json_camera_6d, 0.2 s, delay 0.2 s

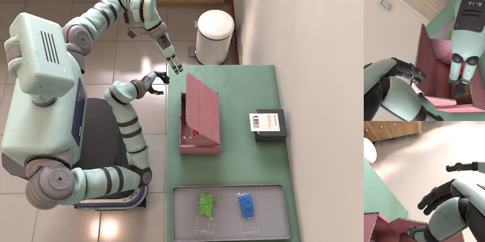R -69 -126 1066, 61 28 74, 34 -94 7, 30, tips 13 18 104, 18 60 105, 3 61 105. L -38 -207 1029, 19 35 92, -56 -73 40, 76, tips 13 5 104, 18 -83 105, 3 -83 106. Camera 1152, 1 -38 -93
{"right": {"position": [-0.069, -0.126, 1.066], "rotation": [-0.718, -0.208, 0.664, 0.340, -0.938, 0.074], "gripper": 0.030, "thumb": [0.013, 0.018, 0.104], "index": [0.018, 0.060, 0.105], "middle": [0.003, 0.061, 0.105]}, "left": {"position": [-0.038, -0.207, 1.029], "rotation": [-0.809, 0.585, -0.059, -0.557, -0.729, 0.398], "gripper": 0.076, "thumb": [0.013, 0.005, 0.104], "index": [0.018, -0.083, 0.105], "middle": [0.003, -0.083, 0.106]}}

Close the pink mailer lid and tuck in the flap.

{"right": {"position": [-0.043, -0.153, 1.003], "rotation": [-0.637, -0.460, 0.618, 0.467, -0.869, -0.164], "gripper": 0.030, "thumb": [0.013, 0.018, 0.104], "index": [0.018, 0.060, 0.105], "middle": [0.003, 0.060, 0.105]}, "left": {"position": [-0.036, -0.227, 0.999], "rotation": [-0.710, 0.635, -0.305, -0.703, -0.665, 0.252], "gripper": 0.076, "thumb": [0.013, 0.005, 0.104], "index": [0.018, -0.084, 0.105], "middle": [0.003, -0.083, 0.105]}}
